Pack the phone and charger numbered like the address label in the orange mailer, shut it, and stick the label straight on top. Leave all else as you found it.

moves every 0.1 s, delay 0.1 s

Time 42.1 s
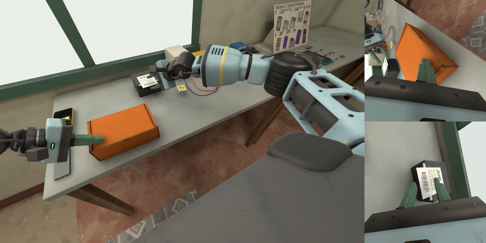C550 R466591389429558540470423557040e572549331 L437595309567561542464577447000e383578213

R499496503500500500460
R500497502
R500498501
R500500500
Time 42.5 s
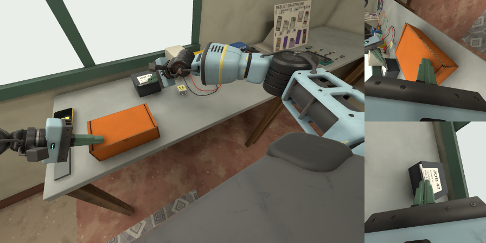C550 R465589390428557540470423557000e572548331 L437595309567561542464577447000e383578213

R500499500
hold
hold
hold
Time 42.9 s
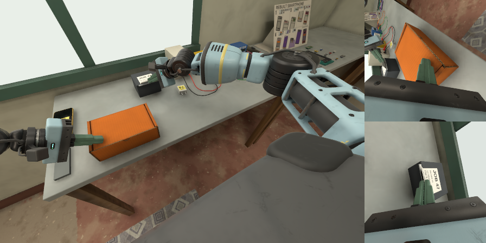C550 R465589390428557540470423557000e571548331 L437595309567561542464577447000e383578213

R500498501
R500495501
R499490503
R498487504
R497483504
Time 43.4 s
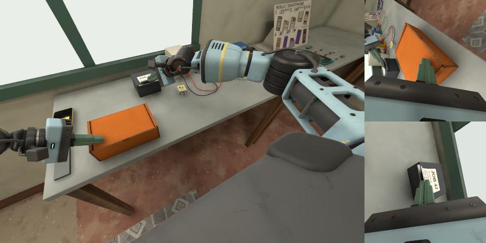C550 R465586390429557540470423557000e571547332 L437595309567561542464577447000e383578213

R498480504
R499477503
R499476499500500499500
R499476492e505484499
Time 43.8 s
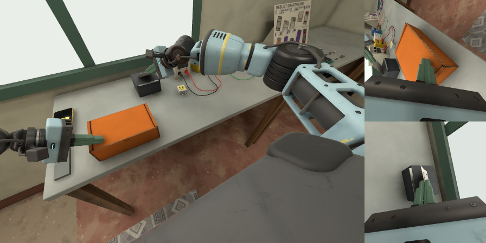C550 R465577391429558540470423557000e570542332 L437595309567561542464577447000e383578213

R500481483
R498489472
R494496463
R491501457
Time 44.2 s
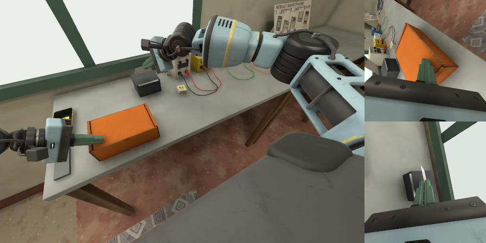C550 R464570384429558540470423557000e573538331 L437594309567561542464577447000e383578213

R490504456
R490505455
R490505454500500500500
R489504453e492501501
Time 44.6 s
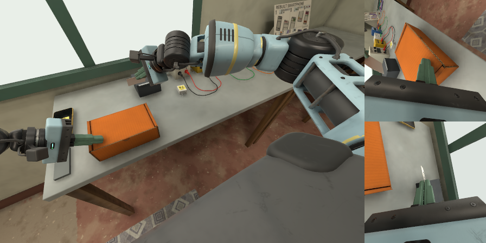C550 R459571362429558540470423557000e574539331 L437594309567561542464577447000e383578213

R489504454e488501501
R490505454e485503501
R490505454e483504501
R490505457e481504501
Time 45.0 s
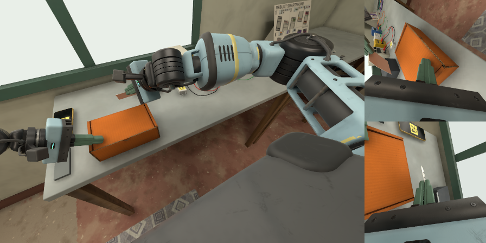C550 R455572344429557540470423557000e570539332 L437595309567561542464577447000e383578213

R491503461e479503500
R493504471e484502500
R495502481
R498502491
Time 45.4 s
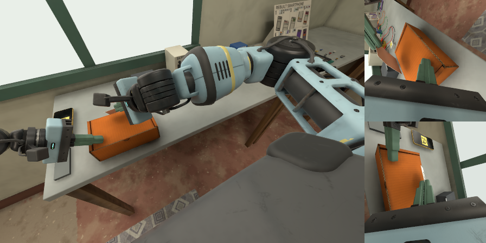C550 R451574327429558540470423557000e561541332 L437595309567561542464577447000e383578213

L500506500
hold
hold
hold
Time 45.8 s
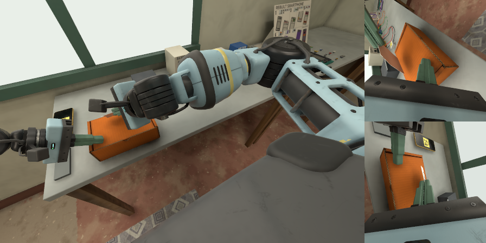C550 R451574325429558540470423557000e561541332 L436595309567561542464577447000e383578213

R499503501500501500500 L500500500
R498507501 L500494500500500500500
R498511501500501500500 L499490503501501500500
R498513500500501500500 L498488507502501501500
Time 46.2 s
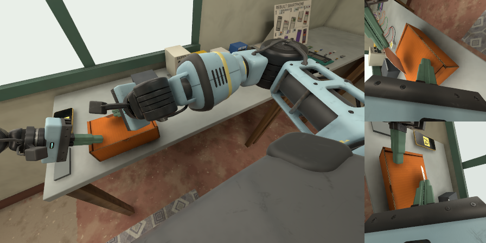C550 R450576325429558541470423557000e560542332 L437593309567561542463577447000e383578213

R500515499500501500500 L496490514503503503500
R501516497 L493492522505505504500
R502515495 L491496529507506504500
R503514493 L492497532507507505500
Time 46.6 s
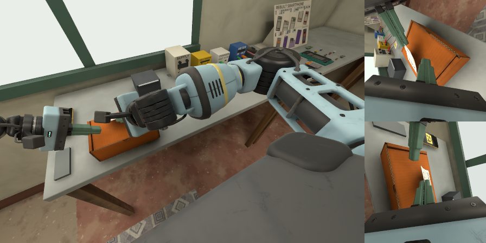C550 R451584324430558542471423557000e559548331 L434589318567561542456578456000e386575222

R503512494 L500499530506506504500
R503512495 L509501528504504503500
R502509497 L518504524502501502500
R501506498e500501500 L524505521501500501500
